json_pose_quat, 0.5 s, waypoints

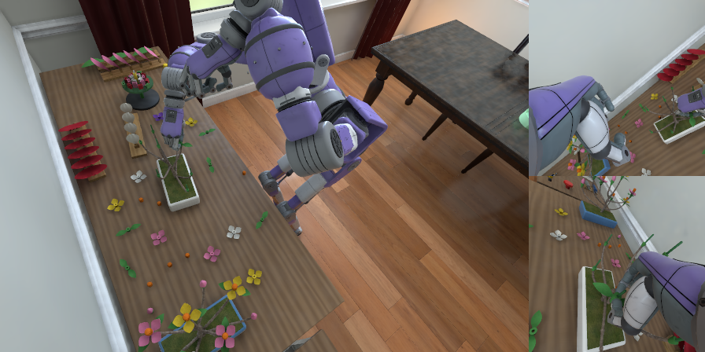R 526 -94 172, 2 4 -100, 53 85 5, 2, tips 17 34 106, 18 57 108, 7 44 69, -10 41 62. L 456 72 507, 0 0 -100, -100 0 0, 26, tips 16 -18 107, 16 -75 107, 6 -43 74, -10 -40 66. Base. Camera 594 555 923, -32 -46 -83, -90 43 11
{"right": {"position": [0.526, -0.094, 0.172], "rotation": [0.005, 0.276, 0.961, 0.024], "gripper": 0.002, "thumb": [0.017, 0.034, 0.106], "index": [0.018, 0.057, 0.108], "middle": [0.007, 0.044, 0.069], "ring": [-0.010, 0.041, 0.062]}, "left": {"position": [0.456, 0.072, 0.507], "rotation": [0.000, -0.707, 0.707, 0.000], "gripper": 0.026, "thumb": [0.016, -0.018, 0.107], "index": [0.016, -0.075, 0.107], "middle": [0.006, -0.043, 0.074], "ring": [-0.010, -0.040, 0.066]}, "base": [0.000, 0.000, 0.000]}

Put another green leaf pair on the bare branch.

{"right": {"rotation": [0.006, 0.280, 0.960, 0.024], "gripper": 0.008, "thumb": [0.017, 0.030, 0.107], "index": [0.018, 0.062, 0.108]}, "base": [-0.001, 0.000, 0.000]}
